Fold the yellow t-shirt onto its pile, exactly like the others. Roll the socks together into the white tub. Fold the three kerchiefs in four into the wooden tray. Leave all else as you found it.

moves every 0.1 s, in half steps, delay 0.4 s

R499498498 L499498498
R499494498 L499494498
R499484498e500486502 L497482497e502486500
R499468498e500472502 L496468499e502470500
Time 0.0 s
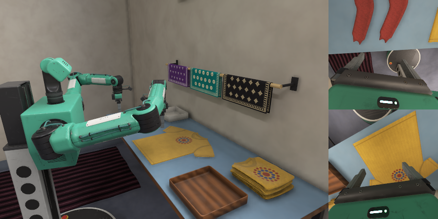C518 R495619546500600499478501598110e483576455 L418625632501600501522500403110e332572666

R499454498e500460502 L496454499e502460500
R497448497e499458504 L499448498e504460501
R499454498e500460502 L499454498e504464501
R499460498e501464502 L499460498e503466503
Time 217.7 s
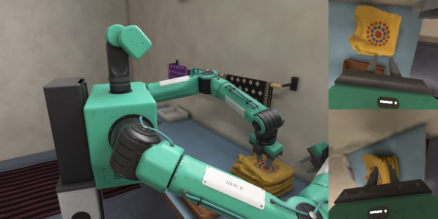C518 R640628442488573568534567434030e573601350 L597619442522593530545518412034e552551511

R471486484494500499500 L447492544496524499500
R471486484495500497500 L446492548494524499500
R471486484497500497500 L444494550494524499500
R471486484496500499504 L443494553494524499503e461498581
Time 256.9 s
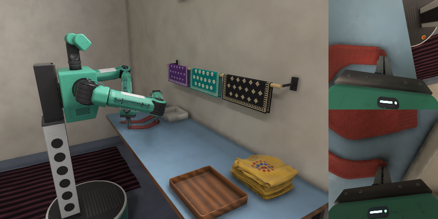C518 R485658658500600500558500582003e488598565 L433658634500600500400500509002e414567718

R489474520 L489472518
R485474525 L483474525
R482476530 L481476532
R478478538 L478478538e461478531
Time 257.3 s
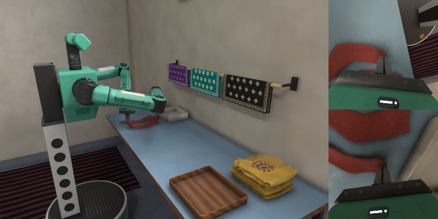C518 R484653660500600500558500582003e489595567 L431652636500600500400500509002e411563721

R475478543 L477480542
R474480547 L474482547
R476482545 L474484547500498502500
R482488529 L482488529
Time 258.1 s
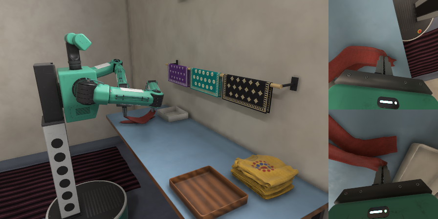C518 R477643674500600500558500582003e484590583 L424642651500600500400500509002e395555734

hold
hold
hold
R499498498
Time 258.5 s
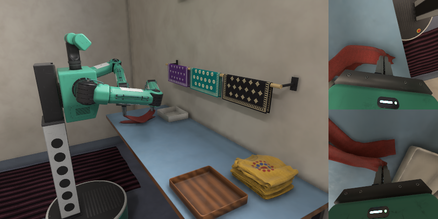C518 R476643676500600500558500582003e484590584 L423642653499600500400499508002e393555735

hold
hold
hold
R494492509 L494494509
R489488520 L489488520
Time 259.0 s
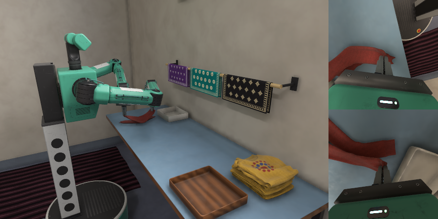C518 R476643677500600500558500582003e484590584 L423642653499600500400499508002e393555735

R485488525 L486488523
R486494521 L486494521
R490502516 L488504515
R491512512e487514517 L490514514
R491524512 L491524512
R491532512 L493530511
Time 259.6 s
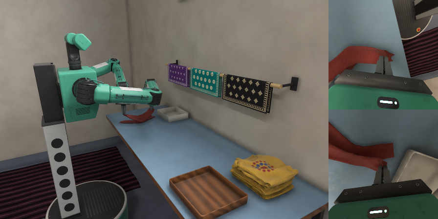C518 R474641680500600500558500582003e482589588 L421640657500600500400500508002e388554738

R494532509 L492534508e497518503
R497530505 L494532509
R495528505 L495528505
R495524505 L495524505
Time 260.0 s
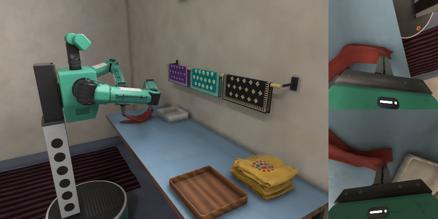C518 R472644684500600500558500582003e480591591 L419643660499600500400499508002e384556741

R495522505 L495522505
R497520503 L495522505
R497520503 L497522503
R498520501 L498520501
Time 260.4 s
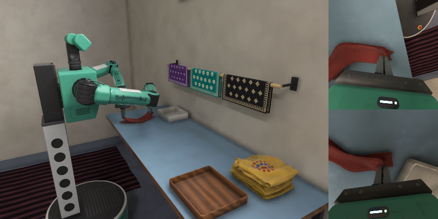C518 R471651686500600500558500582003e478594593 L418650663499600500400499508002e384560741

R496518501 L498518500
R498516500 L498516500
R498508500 L498508500
hold
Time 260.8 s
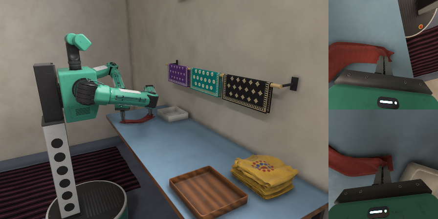C518 R470656687500600500558500582003e476596595 L417655664499600500400499508002e383563742

hold
hold
hold
R501498496
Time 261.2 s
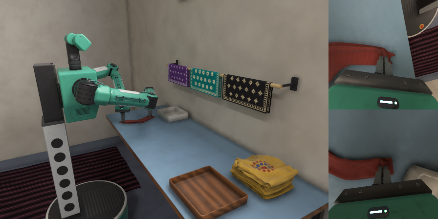C518 R470659688500600500558500582003e475598595 L417658664499600500400499508002e383566742

L501500496
R501498496 L501498494
hold
L499498498
hold
R499498498500500500510 L499500498500500500510
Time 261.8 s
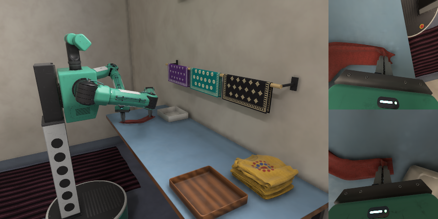C518 R470659688500600500558500582003e475598595 L417658664499600500400499508002e383566742

R500498500500500500508 L495498497
R503498503500500500505 L492498498500500500508
R505496505 L490498499
R505496505500498500507 L488498499500500500508
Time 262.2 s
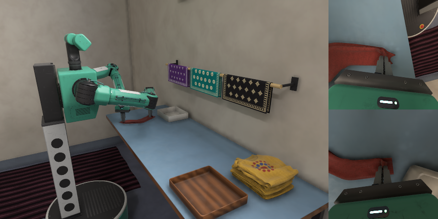C518 R470659688500600500558500582003e475598595 L417658664499600500400499508002e383566742

R503498505 L488498499
R503498503500500498508 L490500498500500500508
R503498505 L490500498
R505498505500500500507 L490498498502500500508
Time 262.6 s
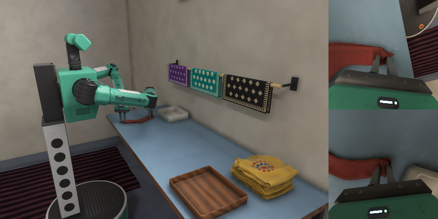C518 R471659689500600500558500582025e475598596 L416658664500600499400500508028e382566742

R503498505 L490498499
R503498503 L490498499
R502498500
L497498497
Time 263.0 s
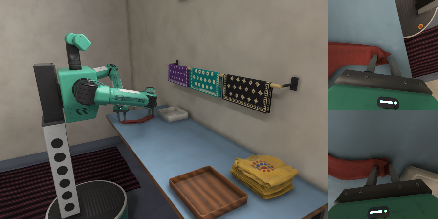C518 R472659690500600500557500582033e474597597 L414658664499600499400500508036e381566743

hold
hold
R499478496 L499502498
R498458493 L499506498
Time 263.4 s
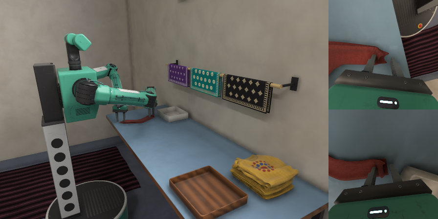C518 R473659691500600500557500582040e473597599 L412658664499600500400499508044e381566743

R498448491 L499508498
R499452489 L500508498500500500495
R502452486500506500500 L502506499
R503454482500512500500 L502506499500502500493e505500497
R505454474500514500500 L505506497e507500498
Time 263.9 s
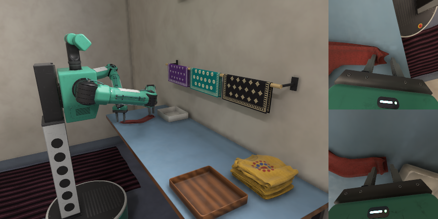C518 R473654691500600500557500582040e474595598 L412659664499600500400499508044e381567743

R507456467500512500500 L505504497500500500495e504500499
R511456457500512500500 L505504497e505504497
R515454450500514500500e527490459 L505504497500500502495e509502498
R517454440500514500500e529492450 L507506498
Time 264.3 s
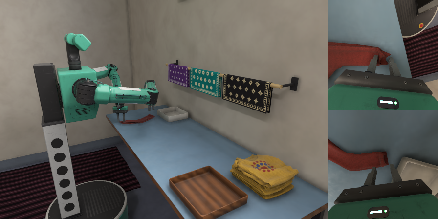C518 R473644688500600500562500579040e477590596 L413660664500600500400500509033e381567743

R517456432500512502500e529496441 L505504497501500502495
R519456424500512502500 L507504498
R521458417500514500500 L505506497500500500493
R525458409500514500500 L505506497
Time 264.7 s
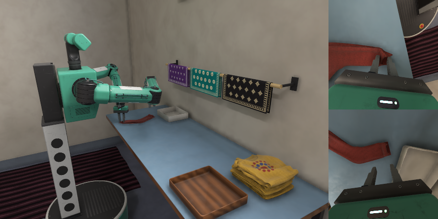C518 R476635679501600500569499572040e482587588 L414660664500600499400500509022e382566743

R526458408500512502500 L504504499500500500497
R523466419498510501500e520480429
R519474435498508500500e517462442 L502504499501500502504
R514478444498506500500e513464448 L502506499
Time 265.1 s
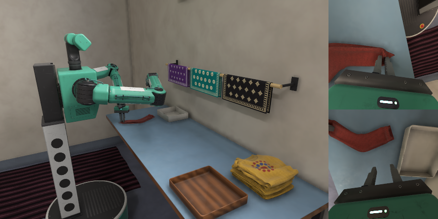C518 R479628665501600501575499566040e489586574 L416660664500600500400500509010e383566742

R516478444500506500500 L504506499500500500497
R517480440500508502500
R518480439500508502500 L502506499
R516480438500506500500
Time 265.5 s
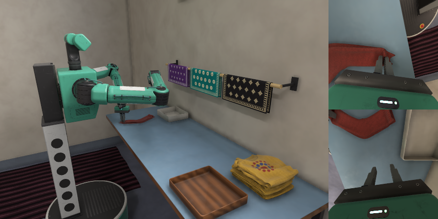C518 R484621649500600500580500560040e494581558 L416660664500600500400500509006e383566742

R518480437500506500500
R519480435500506500500
R519480433498506500500
R519480433498506500500
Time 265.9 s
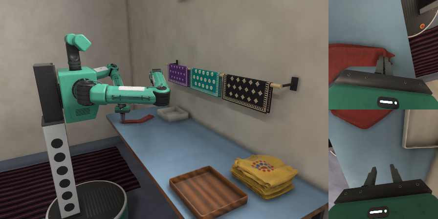C518 R488616635500600500583500556040e495578546 L417660664500600500400500509003e383566742

R520480431500508500500
R520480429500508500500e489484429
R521480427500506500500e485468428 Le502504499
R523480427500506500500e483468428
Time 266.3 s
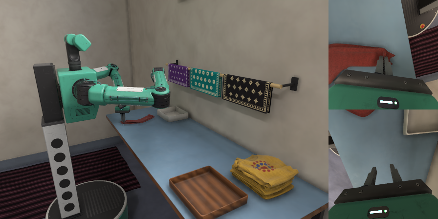C518 R492612621500600500585500552040e495576532 L417660664500600500400500509003e384566742

R520482431500506500500
R511488455 L500504500
hold
hold
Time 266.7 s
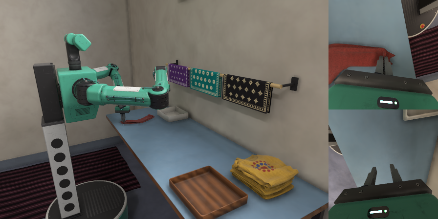C518 R496608608501600500588499548040e493572518 L417660664500600500400500509003e384566742

hold
hold
hold
hold
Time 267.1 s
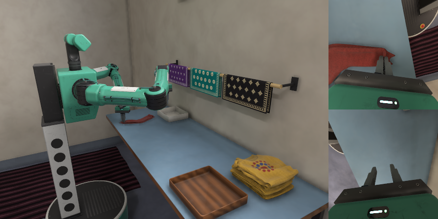C518 R499606598500600501589499546040e490570508 L417660664500600500400500509003e384566742

R498500501
hold
R498500501
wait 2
L494500500500500498510
L489496501500500498521
L487494501499500496500
L487492501499500496511
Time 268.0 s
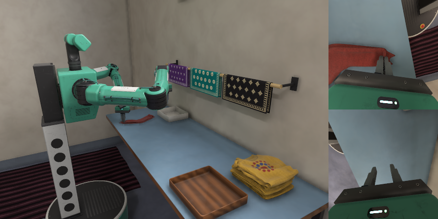C518 R499606599500600500589499546040e490570509 L417660664500600500400500509003e384566742

L487494501499500496500
L489496501501500496511
L490498499501500496500
L492498500499500496500
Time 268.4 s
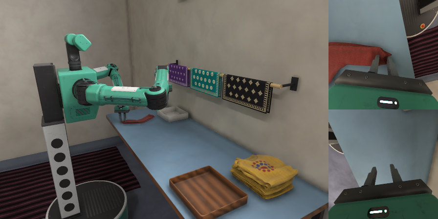C518 R499606599500600500589500546040e490570509 L416659664502600500400502509024e382566743

L494500500
L496504499
L498508500
L500510500
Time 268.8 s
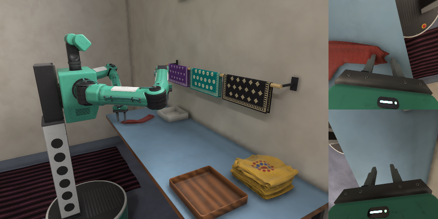C518 R499606599500600500589499546040e490570509 L414658664504600500400504509046e380566744

L498506500
hold
hold
L500502498500500500495
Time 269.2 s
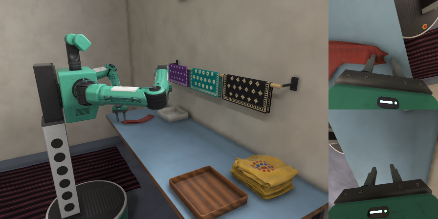C518 R499606599500600500589499546040e490570509 L413659664506600499401506509046e379567744

L504502499500500500489
L504502499
L504502499500500500494
L506502500
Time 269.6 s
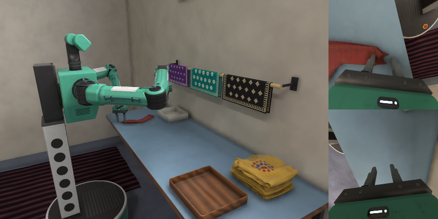C518 R499606599500600500589499546040e490570509 L413660664506600499401506509046e379568744

L506502500
hold
hold
hold
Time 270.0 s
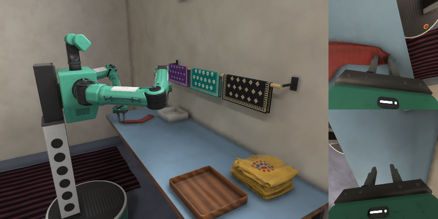C518 R499606599500600500589499546040e490570509 L414660664506600499401506509029e379568744

L502502499500500500495
L504504499500500500489
L504504499
L504504499501500502493
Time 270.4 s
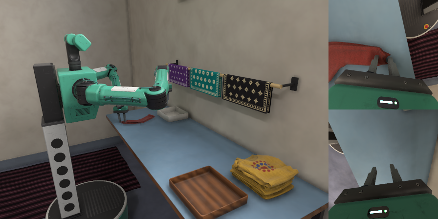C518 R499606599500600500589499546040e490570509 L415660664506600499401506509028e380568744

L506504500e511498497
L506504500500500500497e509494496
L506504500e507498496
L504504499
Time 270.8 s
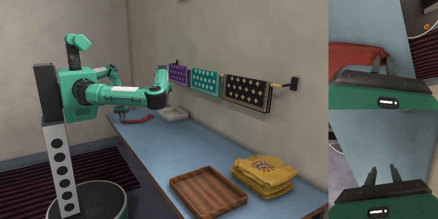C518 R499606599500600500589499546040e490570509 L417660664506600499401506509011e380568744

L504506499
hold
L502504500
hold
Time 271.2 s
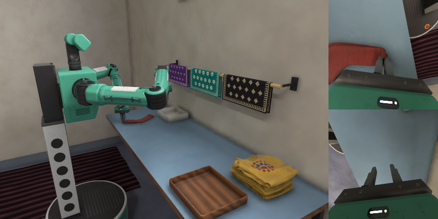C518 R499606599500600500589499546040e490570509 L418660664506600499401506509006e382567743

hold
hold
hold
L500496500501500511500
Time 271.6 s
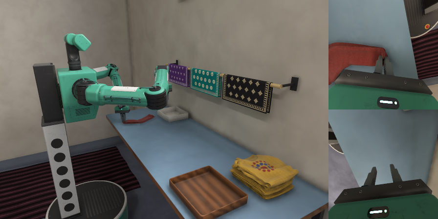C518 R499606599500600500589499546040e490570509 L418660664506600499401506509006e382567743

L500486500501500519500
L502480499502500523495
L502478500502500525500
L500478498502500525500
L500478498502500525500
L504478499503500528500
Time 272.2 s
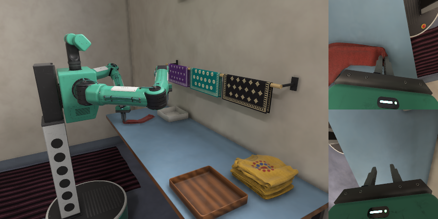C518 R499606599500600500589499546040e490570509 L419659664501600500400501509006e384565741

L510480501505500530500
L516480500504500532500
L519482499502500533500
L521484497502498533500e546504466
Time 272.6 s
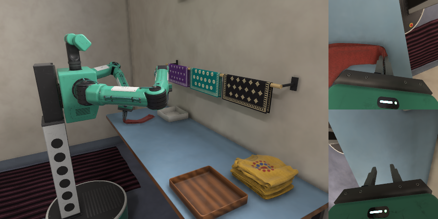C518 R499606599500600500589499546040e490570509 L419654664481598501402481509004e390562738

L521488497504500532500
L519494497503500528500
L517500498502500525500
L516504500502500523500
